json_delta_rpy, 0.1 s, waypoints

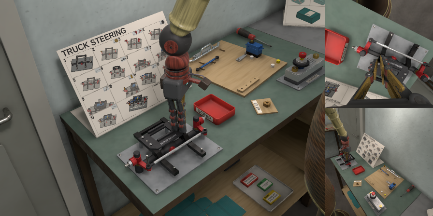R 446 336 958, 0 0 -100, -52 85 0, 9. Base. Camera -200 773 1621, 68 -40 -61, -55 -83 -7

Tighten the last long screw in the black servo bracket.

{"arm": {"position": {"x": 0.6, "y": -0.8, "z": 0.1}, "rotation": {"roll": -0.1, "pitch": 0.1, "yaw": -1.1}, "grip": 0.04}, "base": {"forward": 0.5, "left": -0.1, "turn_left": 0.0}}
